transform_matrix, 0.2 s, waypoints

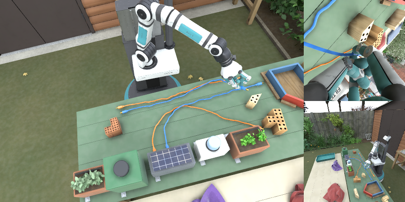R 499 453 129, 51 45 -73, 83 -6 55, 29, tips 0 30 96, 9 -5 147, 16 22 108, -8 7 147, 16 4 113. Base. Camera 986 -10 1028, -48 -1 -88, 16 98 -10
matrix: -0.198 0.835 0.514 0.499 0.893 -0.062 0.445 0.453 0.403 0.547 -0.733 0.129; gripper: 0.029; thumb: 0.000 0.030 0.096; index: 0.009 -0.005 0.147; middle: 0.016 0.022 0.108; ring: -0.008 0.007 0.147; little: 0.016 0.004 0.113
base: 0.000 0.000 0.000

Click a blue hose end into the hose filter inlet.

matrix: -0.079 0.820 0.567 0.528 0.912 -0.170 0.373 0.407 0.403 0.546 -0.734 0.128; gripper: 0.014; thumb: 0.000 0.028 0.100; index: -0.003 0.002 0.139; middle: 0.016 0.022 0.109; ring: 0.002 -0.004 0.139; little: 0.019 0.006 0.107
